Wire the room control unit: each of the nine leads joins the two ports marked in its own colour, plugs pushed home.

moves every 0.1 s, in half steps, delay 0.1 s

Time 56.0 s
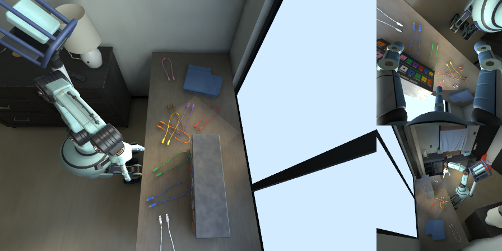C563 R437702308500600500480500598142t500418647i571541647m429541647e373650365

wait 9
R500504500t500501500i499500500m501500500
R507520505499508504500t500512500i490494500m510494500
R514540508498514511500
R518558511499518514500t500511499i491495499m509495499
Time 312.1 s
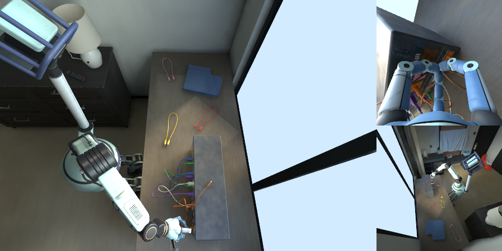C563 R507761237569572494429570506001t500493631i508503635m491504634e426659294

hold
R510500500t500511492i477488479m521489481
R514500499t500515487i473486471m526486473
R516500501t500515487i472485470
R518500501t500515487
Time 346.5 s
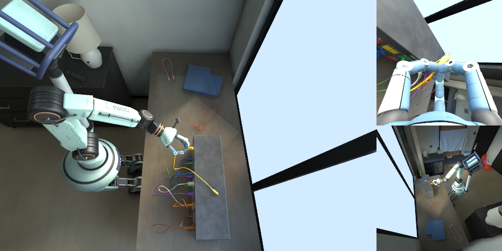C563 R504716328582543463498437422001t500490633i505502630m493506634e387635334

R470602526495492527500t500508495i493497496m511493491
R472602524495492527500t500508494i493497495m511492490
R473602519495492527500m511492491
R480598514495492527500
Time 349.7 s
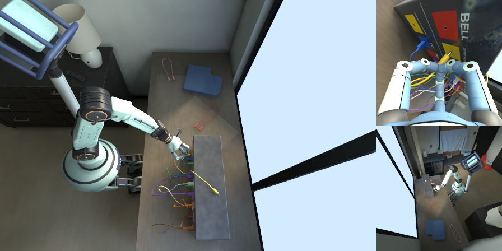C563 R505762334564570467531437428001t500490633i505502631m493506634e419646342

R508500501
R508500501
Rt500509494i492496495m512492490
Rt500510493i491495494m513491489
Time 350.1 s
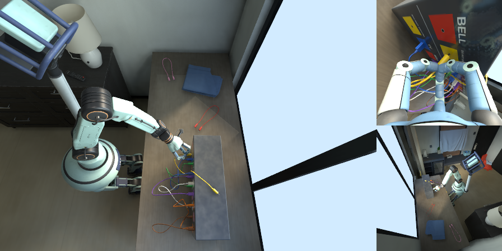C563 R506762334564569467531437428000t500490633i505502630m492505634e420646343

R504500499t500511492i490495492m515490487
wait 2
R506500501t500513490i487493489m517489484
R510500500t500519485i481490482m524485475
R512500500t500520483i479489479m525484472
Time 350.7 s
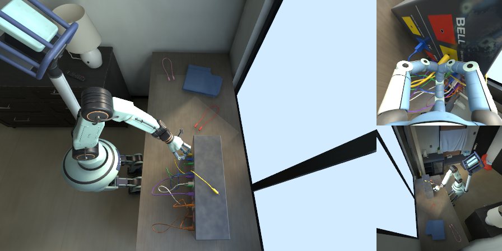C563 R507761334564570467531438428000t500490634i505502630m492505634e420646343

R512500500
R514500499500500498500m526484471
R516502499
R516502499
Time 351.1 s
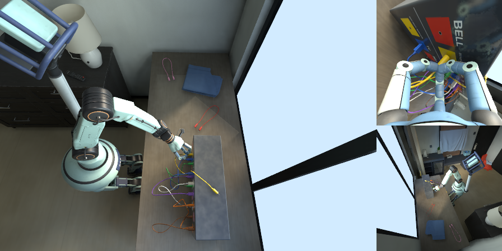C563 R508761334564569467531437428000t500490633i504502630m492506634e421647343

R516500501
R518500499
R516500499
R510500498
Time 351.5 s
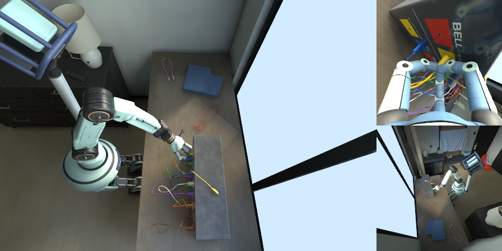C563 R508761334564569467531437428000t500490633i504502630m492506634e421647343

R504502499
R500502500
R500502498
hold
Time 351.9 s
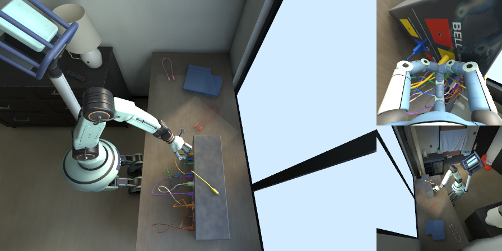C563 R508761334564569467531437428000t500490633i504502630m492506634e421647343

Rt500519485i481490482m524485474
Rt500520483i480489479m526484471
hold
hold
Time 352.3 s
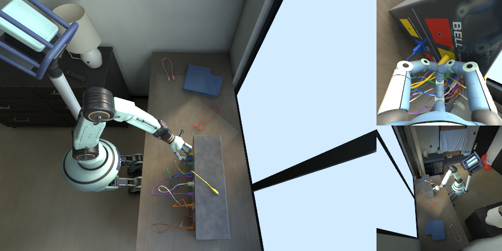C563 R508761334564569467530437428000t500490633i504502630m492506634e421647343

R496500499t500514488i486492487m519488480
R494500499t500501495i501501497m504496492
Rt500491500i511507502m492503498
R496500501t500490501i513508503m490504499
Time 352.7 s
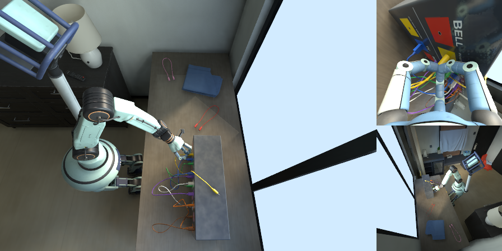C563 R508762334564569467530437428000t500490633i505502630m493506634e420647343

R494500501t500489501i511507504m490504501
R494500501t500496500m495503501
R490498502m498501500
R486494503t500501500
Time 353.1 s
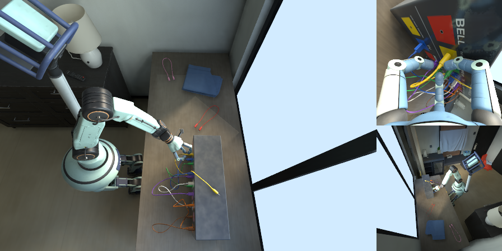C563 R507762334564569467530437428023t500479633i517509633m483510633e420646343

R482490503t500501500
R478484504
R468470512
R461454521
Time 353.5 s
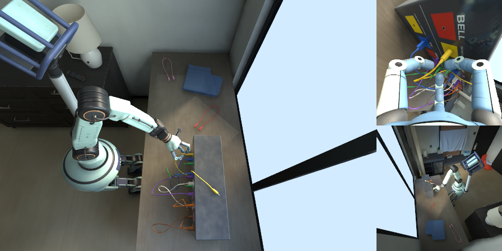C563 R502759335564569467530437428023t500480633i517510633m483510633e414643342

R476434527505498495500
R499424527512494490500
R523432512519492482500
R539444493527492479500
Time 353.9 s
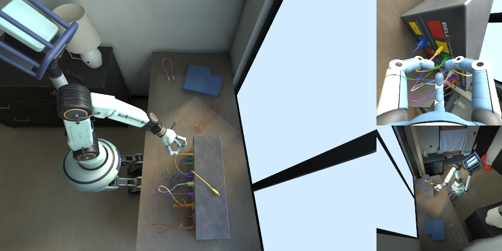C563 R499744341569567473529440425023t500480633i517510633m483510633e400638338

R552448472532496484500
R557448455535500490500
R555456437536508495500
R553468423533514504500
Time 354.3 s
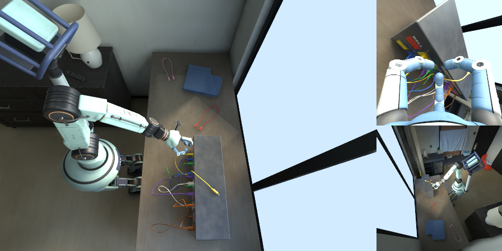C563 R509734336576563488525453415023t500480633i517510633m483510633e397637336

R553480413532518508500
R552490405530520511500
R547496402529520513500
R545496402523522516500
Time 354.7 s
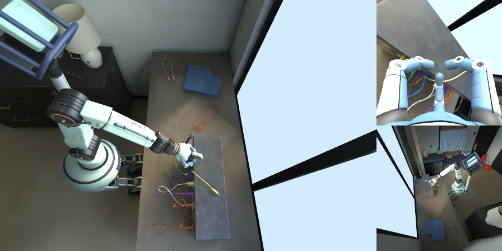C563 R520729317572570495516477404023t500480633i517510633m483510633e403639333

R544496408516524519500
R544496417506526523500
R539494434497526525500
R535494449490526524500
